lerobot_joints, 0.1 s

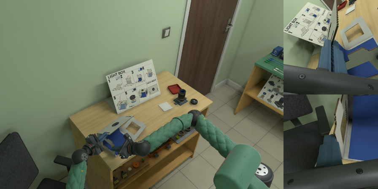R joints 80 13 -80 118 -150 79 69, 674 265 105, 71 49 -51, 57 -82 1, 0. L joints 36 62 -20 117 -60 43 -93, 732 288 191, 42 -90 -12, -56 -16 -81, 2. Torso joints 453. Base. Camera -107 644 1285, 62 -44 -65, -55 -84 5
{"right_j1.pos": 80.4, "right_j2.pos": 12.6, "right_j3.pos": -79.7, "right_j4.pos": 117.8, "right_j5.pos": -150.3, "right_j6.pos": 78.7, "right_j7.pos": 68.9, "right_grip.pos": 0, "left_j1.pos": 36.2, "left_j2.pos": 61.9, "left_j3.pos": -20.2, "left_j4.pos": 116.5, "left_j5.pos": -60.1, "left_j6.pos": 42.8, "left_j7.pos": -93.4, "left_grip.pos": 2, "t1.pos": 452.7, "forward.pos": 0.0, "left.pos": 0.0, "turn_left.pos": 0.0}

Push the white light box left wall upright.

{"right_j1.pos": 80.4, "right_j2.pos": 12.6, "right_j3.pos": -79.7, "right_j4.pos": 117.7, "right_j5.pos": -150.4, "right_j6.pos": 78.7, "right_j7.pos": 68.9, "right_grip.pos": 2, "left_j1.pos": 31.2, "left_j2.pos": 60.8, "left_j3.pos": -16.8, "left_j4.pos": 118.3, "left_j5.pos": -61.4, "left_j6.pos": 41.3, "left_j7.pos": -103.6, "left_grip.pos": 0, "t1.pos": 452.7, "forward.pos": 0.0, "left.pos": 0.1, "turn_left.pos": 0.0}
